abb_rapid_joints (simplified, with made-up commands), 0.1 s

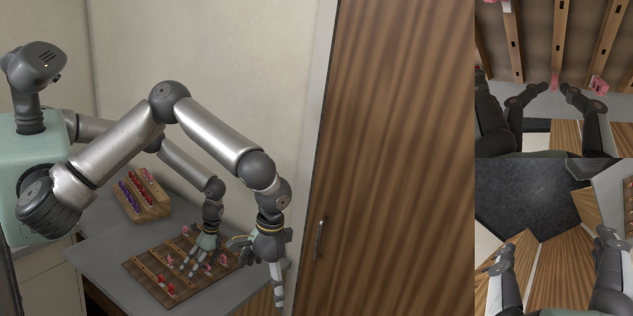R joints 128 -11 112 98 71 35 95, 501 -453 1296, 0 0 -100, 0 100 0, 126, tips 0 -75 145, 23 74 147, 0 74 147, -23 74 147. L joints 76 7 -108 62 -68 0 -13, 553 41 931, -6 -1 -100, 94 34 -6, 18, tips 0 19 145, 23 -102 129, 0 -16 146, -23 -100 132. Torso joints 936. Base. Camera 101 -1130 2006, 38 81 -45, 92 -40 5
T_ROB_R: MoveAbsJ [127.8,-10.8,112.2,97.6,70.8,34.7,94.7], v10, fine, tool0;
T_ROB_R: g_MoveTo 126.1;
T_ROB_R: Set_thumb [0.0,-75.3,145.1];
T_ROB_R: Set_index [23.0,73.6,146.7];
T_ROB_R: Set_middle [0.0,73.6,146.7];
T_ROB_R: Set_ring [-23.0,73.6,146.7];
T_ROB_L: MoveAbsJ [76.2,6.7,-108.2,62.2,-67.6,0.1,-13.3], v10, fine, tool0;
T_ROB_L: g_MoveTo 17.6;
T_ROB_L: Set_thumb [0.0,18.8,145.0];
T_ROB_L: Set_index [23.0,-102.1,129.4];
T_ROB_L: Set_middle [0.0,-16.5,146.3];
T_ROB_L: Set_ring [-23.0,-100.0,131.5];
Set_torso [935.6];
Set_base [0.0,0.0,0.0];

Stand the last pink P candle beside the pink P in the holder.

T_ROB_R: MoveAbsJ [127.9,-10.8,112.2,97.5,70.9,34.8,94.7], v10, fine, tool0;
T_ROB_L: MoveAbsJ [76.2,6.6,-108.2,62.0,-67.4,0.1,-13.4], v30, fine, tool0;
T_ROB_L: g_MoveTo 17.7;
T_ROB_L: Set_thumb [0.0,18.7,145.0];
T_ROB_L: Set_index [23.0,-101.7,130.0];
T_ROB_L: Set_middle [0.0,-17.1,146.7];
T_ROB_L: Set_ring [-23.0,-103.4,128.2];
Set_base [0.2,0.2,0.0];
